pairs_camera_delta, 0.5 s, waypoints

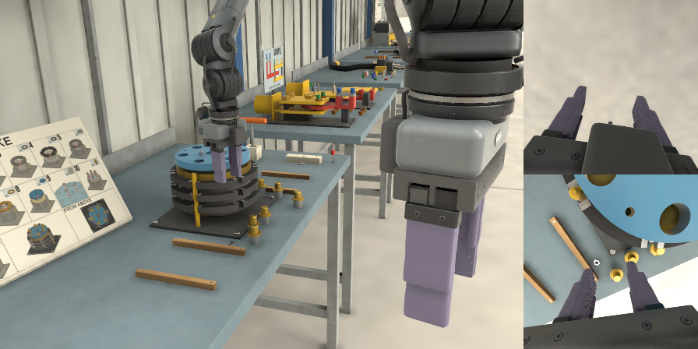R -78 -1 1164, 3 95 32, 63 -27 73, 42. L 130 75 363, 3 95 32, 56 -28 78, 64. Base. Camera 523, -3 -95 -32

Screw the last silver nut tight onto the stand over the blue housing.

R: position x=+3 y=+28 z=-6 rotation rx=-1.1 ry=-32.6 rz=-11.0 | L: position x=+0 y=+0 z=+0 | base forward=+0 left=+0 turn_left=+0.0
